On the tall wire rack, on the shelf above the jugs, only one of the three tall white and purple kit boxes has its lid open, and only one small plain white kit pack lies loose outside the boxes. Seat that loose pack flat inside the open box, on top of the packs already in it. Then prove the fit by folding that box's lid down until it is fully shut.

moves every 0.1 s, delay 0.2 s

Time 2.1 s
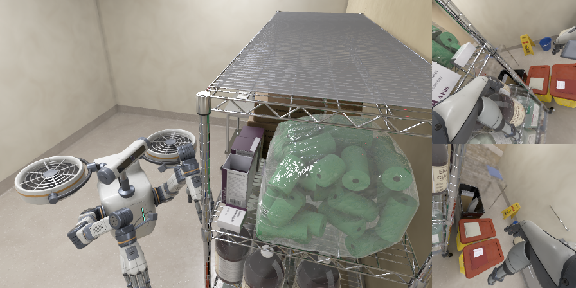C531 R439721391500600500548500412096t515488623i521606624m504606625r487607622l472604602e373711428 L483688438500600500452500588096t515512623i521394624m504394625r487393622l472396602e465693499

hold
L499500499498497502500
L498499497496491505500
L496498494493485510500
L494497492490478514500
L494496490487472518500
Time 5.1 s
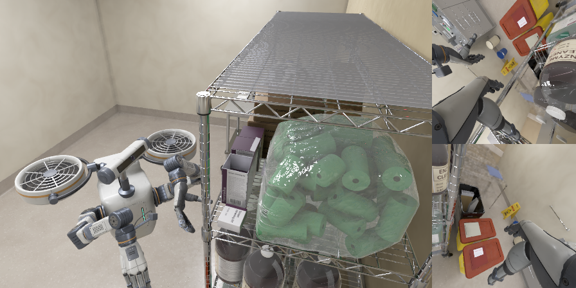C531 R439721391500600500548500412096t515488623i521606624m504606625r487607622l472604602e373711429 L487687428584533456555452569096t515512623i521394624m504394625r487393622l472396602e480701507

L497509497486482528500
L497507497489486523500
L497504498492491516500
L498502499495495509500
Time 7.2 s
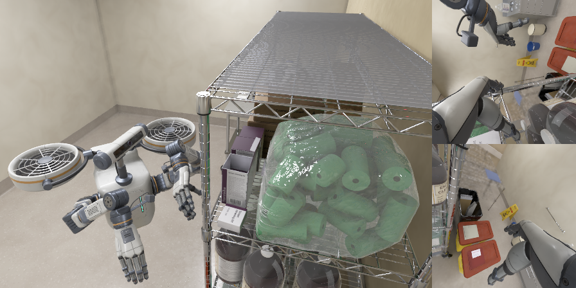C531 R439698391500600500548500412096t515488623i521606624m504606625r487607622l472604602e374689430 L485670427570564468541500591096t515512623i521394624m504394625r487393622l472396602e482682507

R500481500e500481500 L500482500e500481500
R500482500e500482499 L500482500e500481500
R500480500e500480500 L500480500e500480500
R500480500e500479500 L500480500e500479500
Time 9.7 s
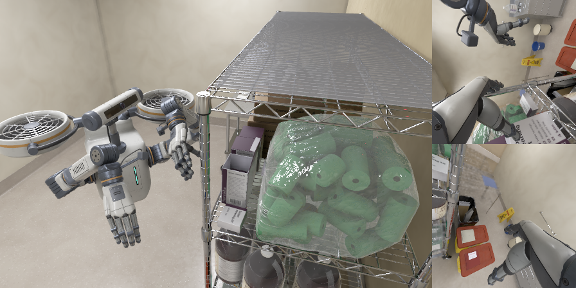C531 R439657391500600500548500412096t515488623i521606624m504606625r487607622l472604602e373648429 L485630427570564468541500591096t515512623i521394624m504394625r487393622l472396602e483641507

Li497500500m500533494r500520501l501508504
Li495500500m501556473r501552487l503537506
Li495500500m502551457r502563458l507561486
Lm502529460r502543447l507555457
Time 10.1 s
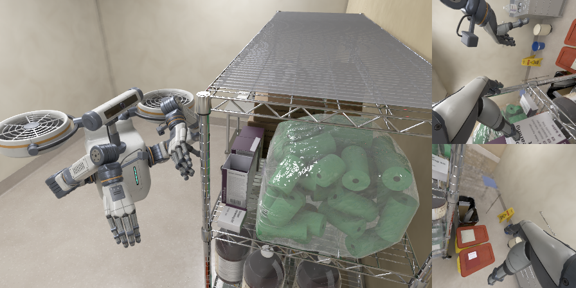C531 R439657391500600500548500412096t515488623i521606624m504606625r487607622l472604602e373648429 L485630427570564468541500591086t515512623i518395624m504428618r488417622l473408608e483641507

Lm501509477r502515460l504527453
Lm501503491r501502486l501504471
Lm500500494r500500498l500499493
Lr500500497l500500497
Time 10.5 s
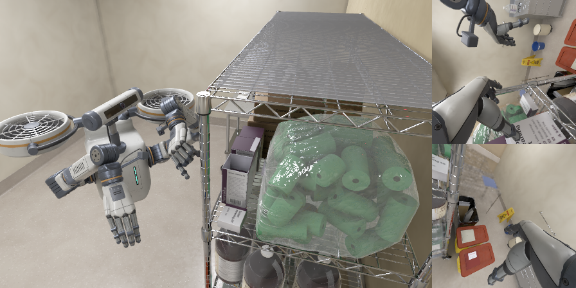C531 R439657391500600500548500412096t515488623i521606624m504606625r487607622l472604602e373648429 L485630427570564468541500591071t515512623i515395624m506457578r490460569l478461563e483641507

Lr500500498l500500498
Lr500500498
Lt500498501i500504502r500500498
L509498496500498499500t500497501i500507502
L521496489500496498500t500499500i500504501
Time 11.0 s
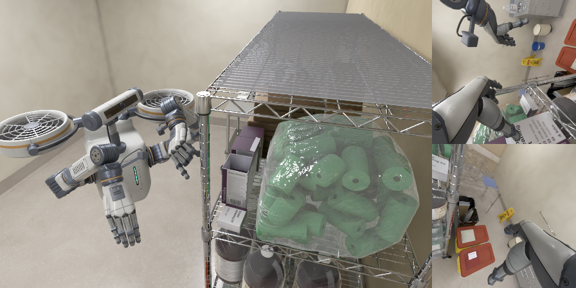C531 R439657391500600500548500412096t515488623i521606624m504606625r487607622l472604602e373648429 L485630427570564468541500591071t515512623i515395624m506456574r490460567l479461560e483641507

L532494483499495497500t500492502i500505501
L539492479498495496500t500498501i500496499
L539491479498497495500
L535492480498501495500
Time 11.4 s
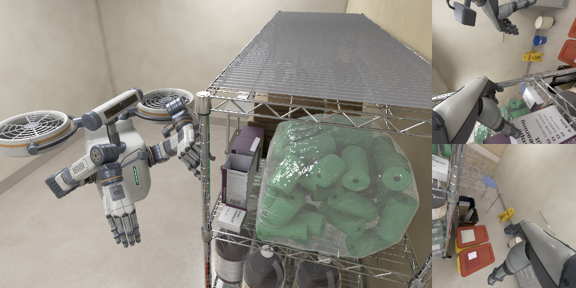C531 R439657391500600500548500412096t515488623i521606624m504606625r487607622l472604602e373648429 L497627420574561473535500594060t515506625i515405627m506456574r490460566l479461560e480640502

L527496480498505495500i500497499
L520500478497508494500
L516504477497509493500
L515507477497508494500
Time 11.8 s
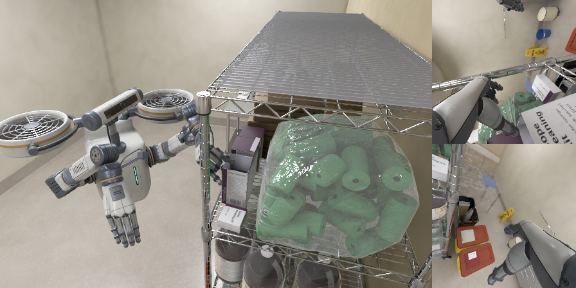C531 R439657391500600500548500412096t515488623i521606624m504606625r487607622l472604602e373648429 L510625411577555466540500591064t515508624i515401626m506456574r490460566l479461560e477641495

L514513479497508495500
L514518485497508496500
L512522490498505496500
L509525494498500497500
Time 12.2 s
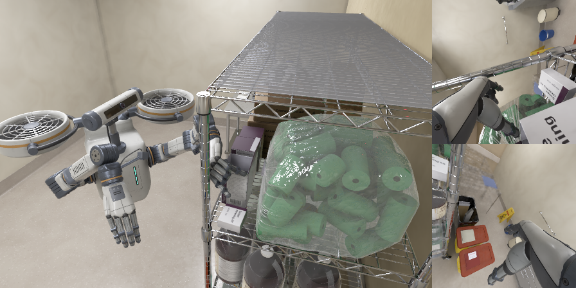C531 R438657391500600500548500412096t515488623i521606624m504606625r487607622l472604602e373648429 L516630402576547455551500586064t515508624i515401626m506456574r490460566l479461560e479646492

L501526499498497498500
L493527504500495500500
L490527506501494502500
L491527505502494504500
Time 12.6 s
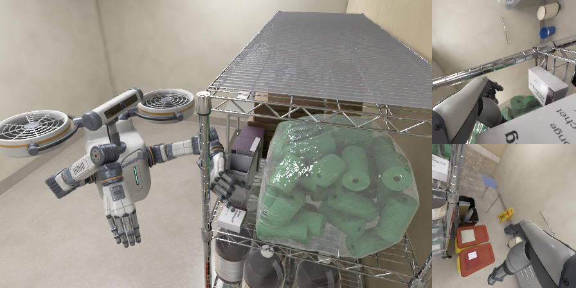C531 R439657391500600500548500412096t515488623i521606624m504606625r487607622l472604602e373648429 L517641401579544457548500587064t515508624i515401626m506456574r490460566l479461560e487654497

L494525504503495506500
L496525502503497507500
L497518501502498505500
L499507501
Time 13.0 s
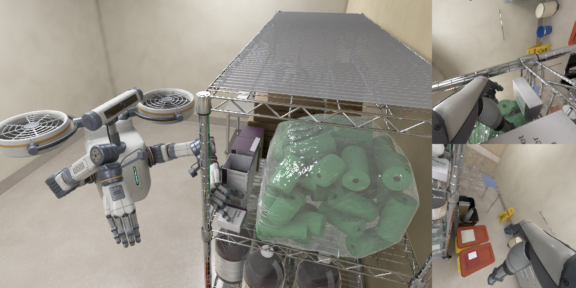C531 R439657391500600500548500412096t515488623i521606624m504606625r487607622l472604602e373648429 L514653403578551464542500591064t515508624i515401626m506456574r490460566l479461560e490657500

hold
L500500500
Lt500498500i500499499
L500504499t500495500i500501499
L500510500501501500500t500495500i500501499
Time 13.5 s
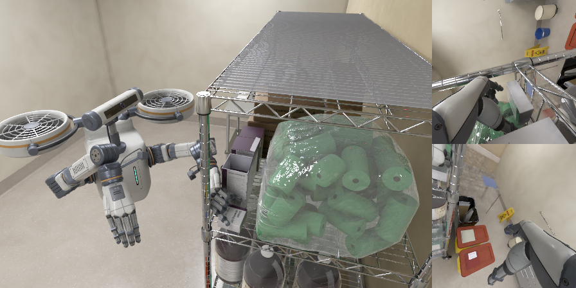C531 R439657391500600500548500412096t515488623i521606624m504606625r487607622l472604602e373648429 L514655403577553465541500591064t515508624i515402626m506456574r490460566l479461560e491658500

L500513501t500495500i500499499e504503505
L500513500t500495500i500497498e504503506
L500510500t500495500i500492498
Lt501497501i501497500
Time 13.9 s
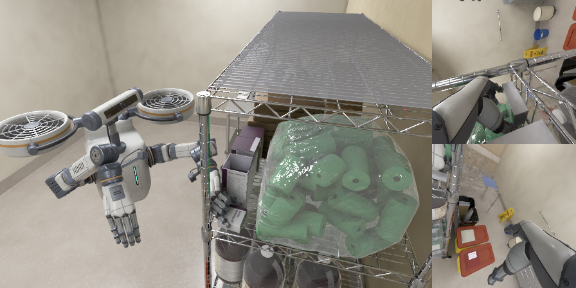C531 R439657391500600500548500412096t515488623i521606624m504606625r487607622l472604602e373648428 L513659403577553465542500591056t515502624i515406627m506456574r490460566l479461560e492659502

Lt501493501i501505501m500500497r500499498l500500498
Li501509502r500500497l501500497
Lt501493501i501508502m500500497r500500497
Lt501492500m500500497r500500497l501499497
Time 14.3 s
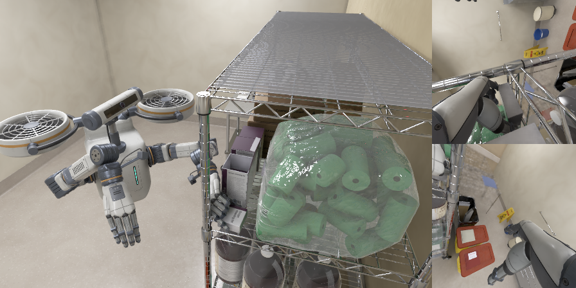C531 R439657391500600500548500412096t515488623i521606624m504606625r487607622l472604602e373648428 L513661403577553465542500591055t514500625i514404626m506456572r490460565l479461559e493660502

Li501505501m500500497r500500497
Lm500500497r500500497l500500498
Lm500500497r500500497l500500498
L502493501
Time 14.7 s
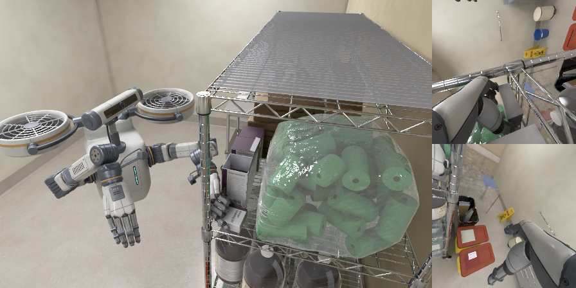C531 R438657391500600500548500412096t515488623i521606624m504606625r487607622l472604602e373648428 L513661403577553465542500591056t515502624i514405627m506456568r490460561l479460555e493660502

L503480501499500499500m500500497r500499497l500499498
L503467500
L503459500500500500500t501489501m500500497l500499498
L503455499501499500500
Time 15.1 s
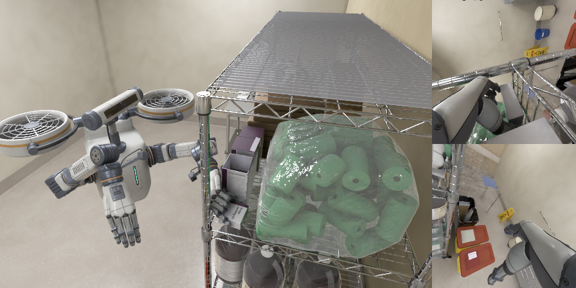C531 R439657391500600500548500412096t515488623i521606624m504606625r487607622l472604602e373648428 L515653403577552464542500591055t515502624i515407627m506456565r490459558l479460553e491657500

L504456498m500499498r499499499l500499499
L501457501499499498500
L496460507498499496500
L490463516498499496500r500498499
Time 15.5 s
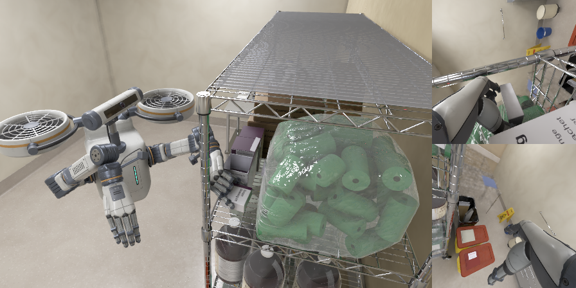C531 R439657391500600500548500412096t515488623i521606624m504606625r487607622l472604602e373648428 L516634403578552465541500591055t515502624i515407627m506455562r490459557l478459551e480647493

L486470523499499499500
L492479530501499502500
L503488537502499504500
L512496537
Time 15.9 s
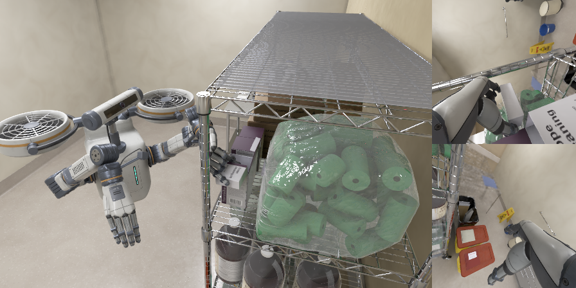C531 R438657391500600500548500412096t515488623i521606624m504606625r487607622l472604602e373648428 L511621413579550466540500592055t515502624i515407627m506455562r490457556l478458551e477640496

L515501532501499502500
L514503526
L512505521500500500500
L508504514
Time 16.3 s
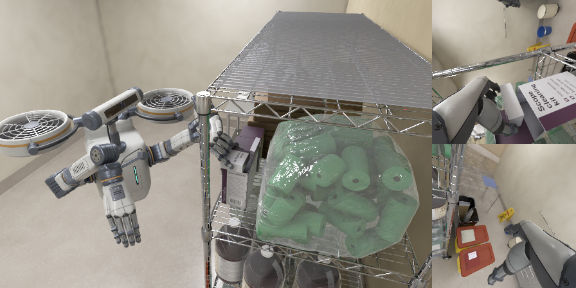C531 R439657392500600500548500412096t515488623i521606624m504606625r487607622l472604602e373648428 L517620427578553467539500592055t515502624i515407627m506455562r490457556l478458551e484642506

L504502506
hold
hold
hold
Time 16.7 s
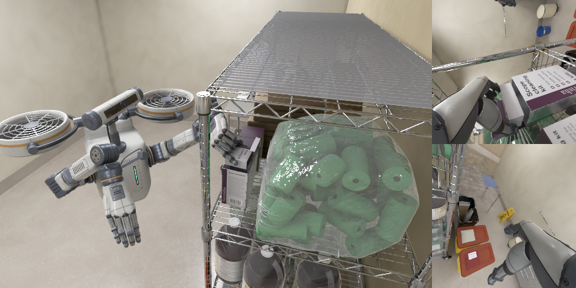C531 R439657391500600500548500412096t515488623i521606624m504606625r487607622l472604602e373648428 L519621431578553467539500592055t515502624i515407627m506455562r490457556l478458551e486644510

hold
L500502499498497501500
L499505498495495502500
L499507498
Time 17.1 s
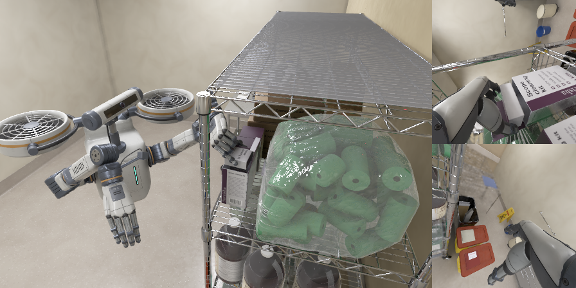C531 R439657391500600500548500412096t515488623i521606624m504606625r487607622l472604602e373648428 L519622430578553468537501593055t515502624i515407627m506455562r490457556l478458551e487644510

L499509499498499501500
L500510500
L501509500
L500505500t502489501i499502500
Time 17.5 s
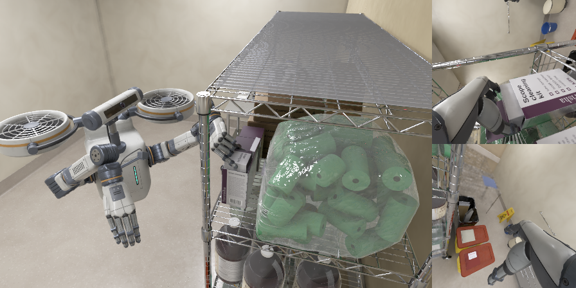C531 R439657391500600500548500412096t515488623i521606624m504606625r487607622l472604602e373648428 L519626430578553468535505594055t515502624i515407627m506455562r490457556l478458551e489647512

hold
hold
Lt501492501i500502500
Lt500497500i500501500
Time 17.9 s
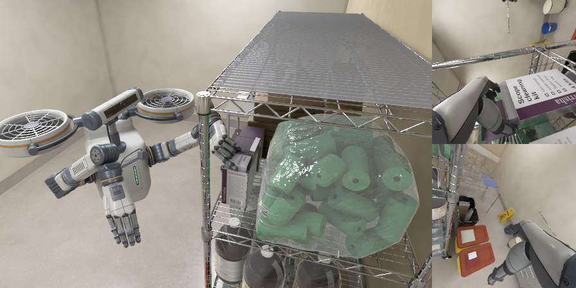C531 R439657391500600500548500412096t515488623i521606624m504606625r487607622l472604602e373648428 L519627430578553468535505594056t516502624i515407627m506455562r490457556l478458551e490648513

L500499500t500501500i501499500
L500496500i500499500
L502486502499499501500
L505477504496496501500t500504500i500498499m500501504r500501502l500501502
L507472505490492503500t499503500m500501506r500502506l500501503
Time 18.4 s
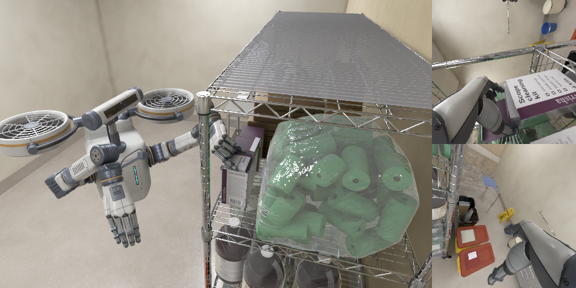C531 R439657391500600500548500412096t515488623i521606624m504606625r487607622l472604602e373648428 L519625430578553468534506594057t516503624i515407627m506455562r490457556l478458551e489646511

L509471505484487506500i500497499r500501504l501503504
L512472505481485507500i500494498m500500506r500503504l501501505e493491502
L515473504481485507500t500499500m500500506r500502504
L514477502483487506500l500500503
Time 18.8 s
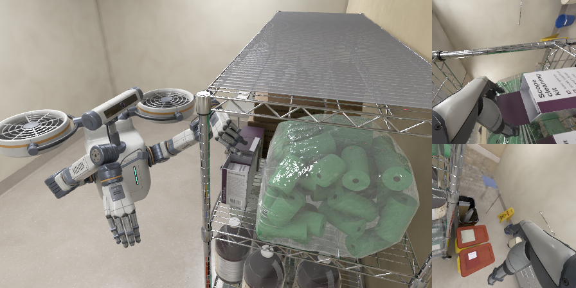C531 R439657391500600500548500412096t515488623i521606624m504606625r487607622l472604602e373648428 L522613432579554470519524595058t515506624i515408627m506456568r490459560l478461555e485642511

L512482500486489505500m500500503
L508490500492494502500r500500502l500500502
hold
Lr500499501
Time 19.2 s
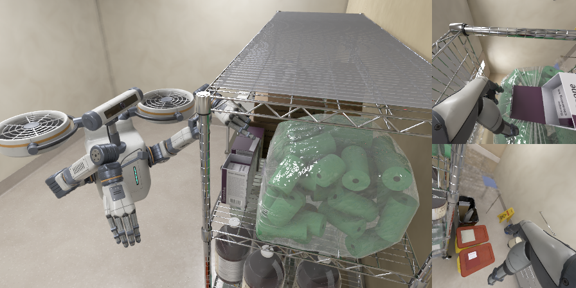C531 R439657391500600500548500412096t515488623i521606624m504606625r487607622l472604602e373648429 L528604433579554472499546589058t515505624i515406627m506456574r490461564l478461558e482639509

L500500500500500500500r500499501
hold
hold
hold
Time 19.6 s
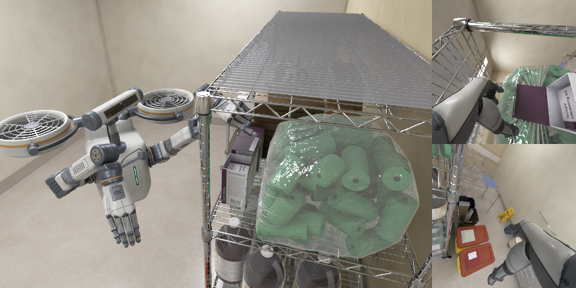C531 R439657391500600500548500412096t515488623i521606624m504606625r487607622l472604602e373648429 L529604433580554472499547588058t515505624i515406627m506456574r490460566l478461560e482639509

Lt516496501i501489497m500500505r500500501
Lt544466497i504471488m498490532r499500517l501501506
Lt557437480i508459478m497447551r496473548l497494527
Lt540416461i509462475m498402530r493421546l488459544
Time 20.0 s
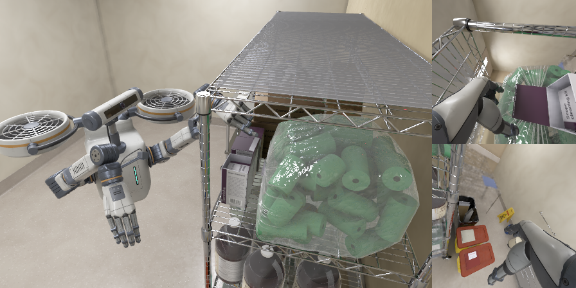C531 R439657391500600500548500412096t515488623i521606624m504606625r487607622l472604602e373648429 L528604433580554472499547588056t533498625i516397625m506457583r490461570l479461561e482639509

Lt503421453i508472477m500402495r493402517l478425524
Lt483449468i505487487m502439476r496425488l483425498
Lt480476486i502496496m501484488r499466481l493461489
Li500508506m500504503r500488490l499488492
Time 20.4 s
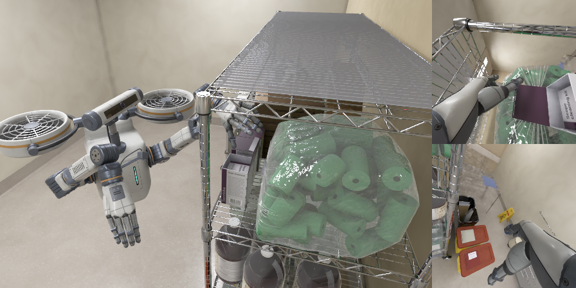C531 R439657391500600500548500412096t515488623i521606624m504606625r487607622l472604602e373648429 L528604433580554472499547588037t574411582i525360602m504358613r483377614l460407604e482639509

Lt498500501i498529513m500523514r501505503l500501501
Lt502503503i497549508m500545512r503532514l504515507
Lt502504504i498549497m501553501r504554510l508535507
Lt504505503m501542492r503550498l509542498
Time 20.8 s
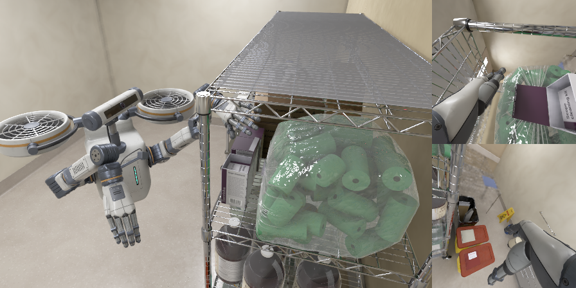C531 R439657391500600500548500412096t515488623i521606624m504606625r487607622l472604602e373648429 L528604433580554472499547588012t559398576i525378612m504364616r483362605l458384592e482639509

Lt504504502r501530493l506529494
Li500503498
Lr500505497l501504497
L502501499l500503498
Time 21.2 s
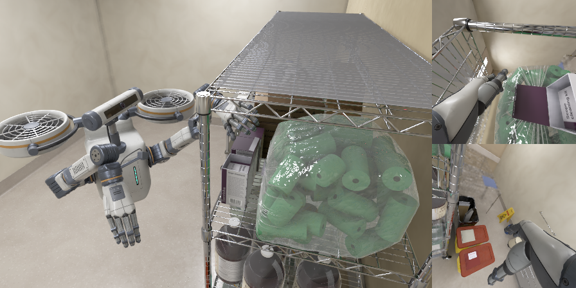C531 R439657391500600500548500412096t515488623i521606624m504606625r487607622l472604602e373648429 L528604433580554472499547588000t563403579i523419605m505415611r486418608l468428594e482639509

L511507496l500502498
L520514494
L524520493
L520520494500501500500
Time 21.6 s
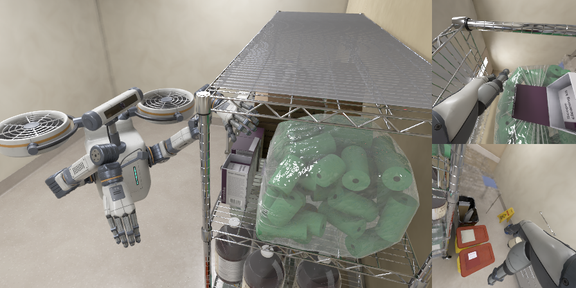C531 R438657391500600500548500412096t515488623i521606624m504606625r487607622l472604602e373648429 L531606432580554472499547588000t564404580i523419605m505415611r487422605l468431591e484641508

L508518498501502499500
L495516503501502498500
L482510507503505496500
L473505511505508494500
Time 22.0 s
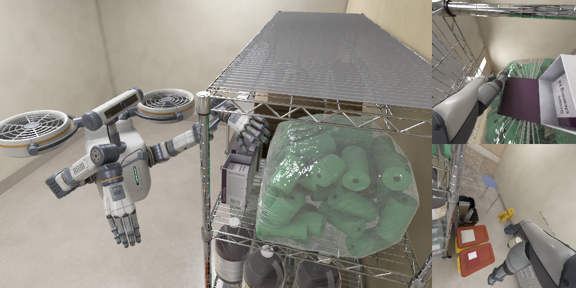C531 R439657391500600500548500412096t515488623i521606624m504606625r487607622l472604602e373648429 L537614430580553471501546589000t564404580i523419605m505415611r487422605l468431591e489647512

L470508512506509493500
L473514511506509492500
L479517508505509493500
L486517505504507495500
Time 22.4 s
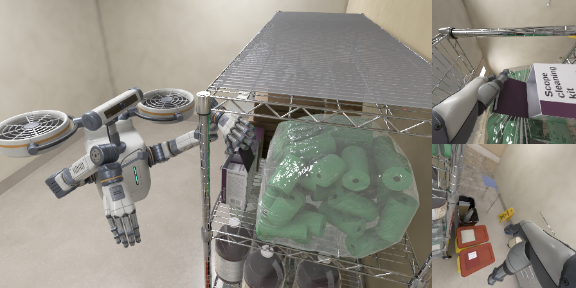C531 R439657391500600500548500412096t515488623i521606624m504606625r487607622l472604602e373648429 L526618435581547466515539591000t564404580i523419605m505415611r487422605l468431591e493652520

L491516503503506496500
L494514501503505496500
L496514501503504496500
L497513501502504497500
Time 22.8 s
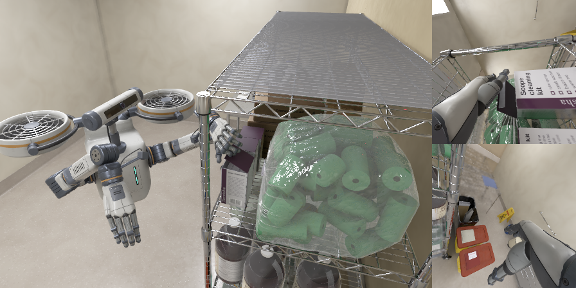C531 R439657391500600500548500412096t515488623i521606624m504606625r487607622l472604602e373648429 L520625437581542459528533590000t564404580i523419605m505415611r487422605l468431591e496657526

L499511501501503498500
L500509500501502499500e501503507
hold
L500503499501500500500
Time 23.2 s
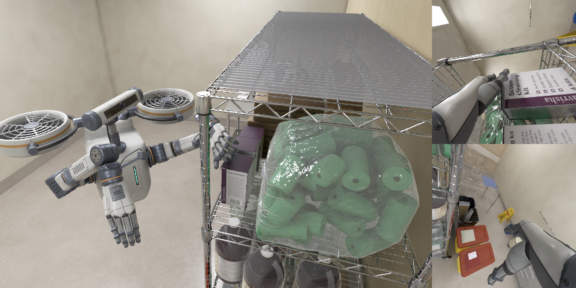C531 R439657391500600500548500412096t515488623i521606624m504606625r487607622l472604602e373648429 L519630437581540456534529589000t564404580i523419605m505415611r487422605l468431591e497660529

Li500501500
hold
L500501500
L497493501i501501500
L491484502i501502500
